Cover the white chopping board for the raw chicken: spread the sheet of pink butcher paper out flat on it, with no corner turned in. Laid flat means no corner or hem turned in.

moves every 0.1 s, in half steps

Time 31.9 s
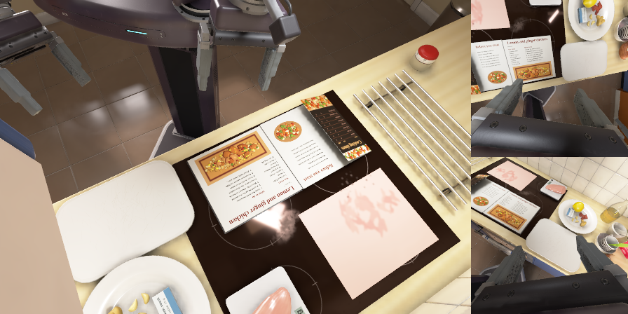C565 R428605327554567448458468415094e397502385 L502596328484596477404480483094e487492384

L499498502500500500497
R485500501500504500500 L511508497501498498500
R464500501500512500500e487496500 L533524490499496496495
R442498498500520500500e483492501 L554540482497492495500
R423498496500526500500 L571552475498490493495
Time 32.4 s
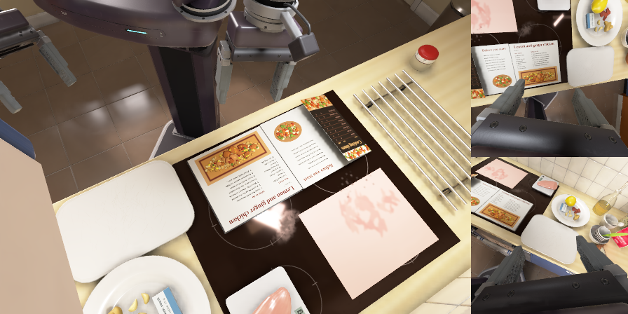C565 R419605327548567443449468420094e395502385 L511602325487596475404482479082e492493377

R413500495500530500500 L583560472499488491500
R411500496500530500500 L585562473499486491495
R408500497499532502500 L584564475497486489500
R408500499501532503500 L584562475497488489494
R408500499502532501500 L584560475497488489500
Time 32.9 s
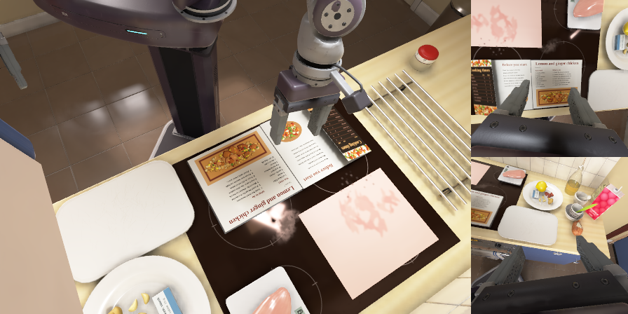C565 R397605327532567432430469436094e388501388 L532618317496596474406488469071e511503358

R408498499500532500500 L584560475497486489495
R408498499499530502500 L584560475497486489500
R410500500499530502500 L585560473497488489497
R420500499499526502500 L583562472497488489500
R439498499501522503500 L580564475497488491500
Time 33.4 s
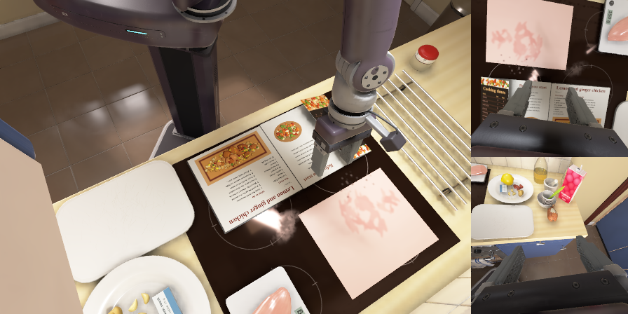C565 R374605327513566426415469457094e382502390 L555636309508596473409495459063e526519347

R460498500502514501500 L574568478498490493500
R483498501500506500500 L570574479498492493500
L562578478498494493500
L552578481498494493497
L542566486
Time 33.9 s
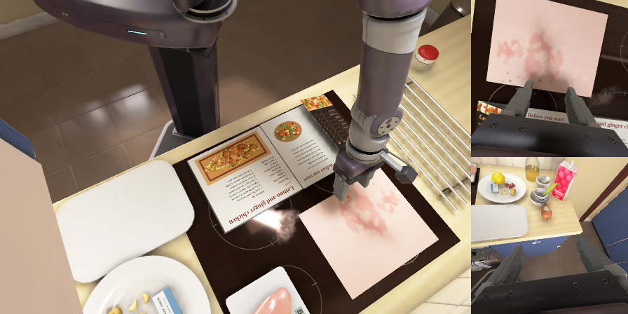C565 R369605326508567426413468462094e381502390 L574660303514595473412499452060e539542340

R497500503 L530550491
L518528495
L507510498
hold
hold
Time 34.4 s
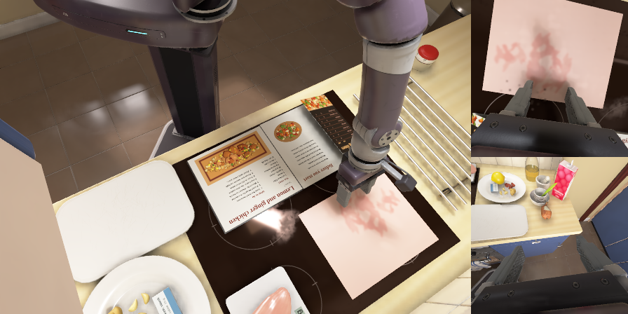C565 R369605327508567426413468462094e381502390 L577666301515595472412500452060e542550339

hold
hold
hold
R497498503 L497496503
hold
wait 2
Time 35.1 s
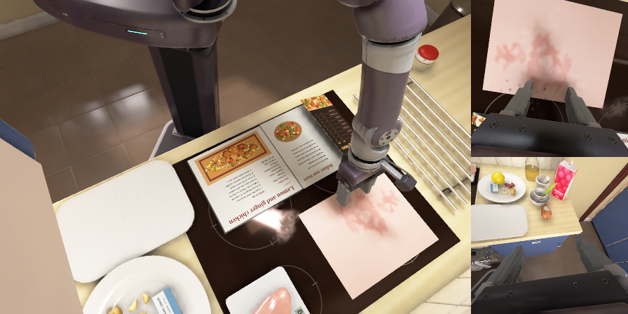C565 R369605327508567426413468462094e381502390 L577665302515595472412500452060e542550339

hold
L499500502
L500504500
L498508499
L498508499
L498506499
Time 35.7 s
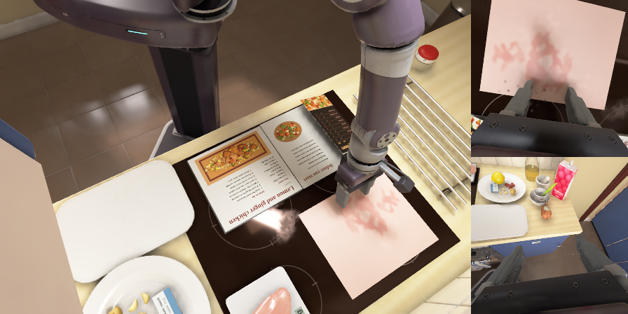C565 R369605327508567426413468462094e381502390 L577667301515595472412500452060e542552339

L500506500
L499508502
L497508501
L498508499
L498508499
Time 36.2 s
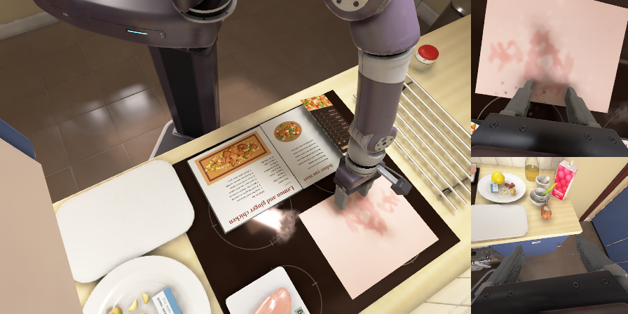C565 R369605327508567426413468462094e381502390 L577670301515595472412500452060e542554338

L498508499
L497506501
L499506502
L499508502
L499508502
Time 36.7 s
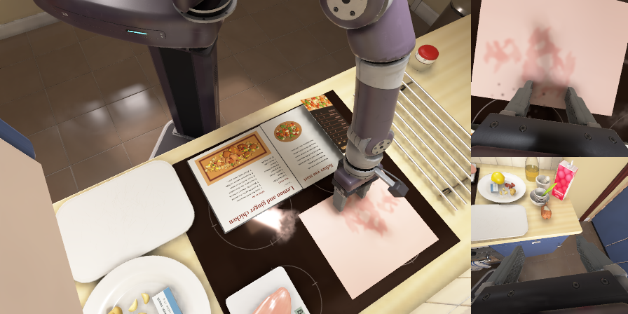C565 R369605327508567426413468462094e381502390 L577673301515595472412500452060e543557338

L499508502
L497498501
hold
hold
hold
